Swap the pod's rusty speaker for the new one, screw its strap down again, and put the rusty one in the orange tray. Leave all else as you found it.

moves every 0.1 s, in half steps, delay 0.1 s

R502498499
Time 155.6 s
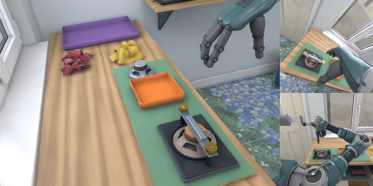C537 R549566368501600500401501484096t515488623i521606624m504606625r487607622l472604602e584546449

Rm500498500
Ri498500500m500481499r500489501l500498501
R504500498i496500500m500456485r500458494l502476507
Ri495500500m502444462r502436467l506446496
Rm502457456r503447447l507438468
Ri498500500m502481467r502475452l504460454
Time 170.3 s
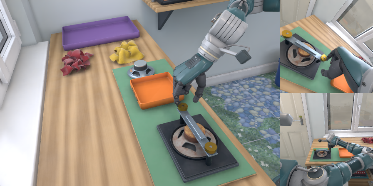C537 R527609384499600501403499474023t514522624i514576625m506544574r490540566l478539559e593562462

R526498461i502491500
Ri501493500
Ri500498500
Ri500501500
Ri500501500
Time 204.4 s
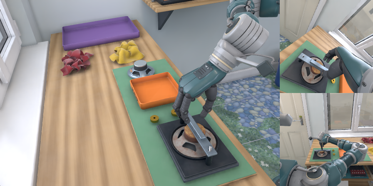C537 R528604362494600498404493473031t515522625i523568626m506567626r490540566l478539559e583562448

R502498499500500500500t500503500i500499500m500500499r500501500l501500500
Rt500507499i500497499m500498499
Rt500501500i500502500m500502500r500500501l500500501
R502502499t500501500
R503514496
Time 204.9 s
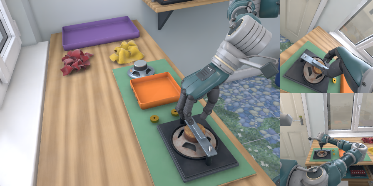C537 R529604362493600498404493472022t515528624i523564625m506565624r490541566l479539559e583562448

R502528495
R502532495
R501524497
R502512499
R502504499
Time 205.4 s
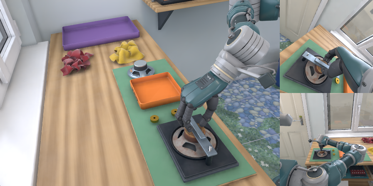C537 R529610361493600498404493472024t515528624i523566625m506566625r490541566l479539560e584565447

hold
hold
Rt500505500i500496500m500496500
hold
Ri500496500
Rt500504500i500496500m500496500
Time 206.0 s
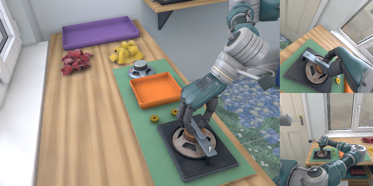C537 R529610361493600498404493472017t515531624i523563625m506563625r490541566l479539560e584565447

Rt500499500i500496500m500496500
Ri500496500m500496500
Rt500501500i500499500m500500499
Rt500509498i500498499m500498499r500500499l500500499
Rt501516496i499495498m500495498r500500497l501500497
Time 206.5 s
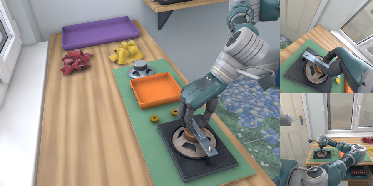C537 R529610361493600498404493472014t515531625i524559625m506560625r490541566l479539560e584565447

Rt502518494i499493497m499493497
R502490499t502515495r500500497
R501474497t502515495i498491497m499492497r500500497l501500497
R499462498e496480497
R498458496r500500497e496476495
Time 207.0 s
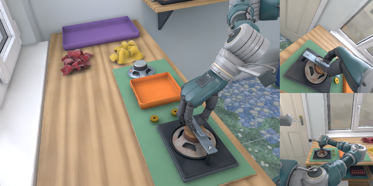C537 R529607361494600498404493472009t515535624i523559625m506559624r490540562l480539556e583565447

R486468493m500493497r500500497l500500498e493484490
R471490489e491494486
R454512486t501516495i499492497r499501497l500501498
R441528482
R432542481
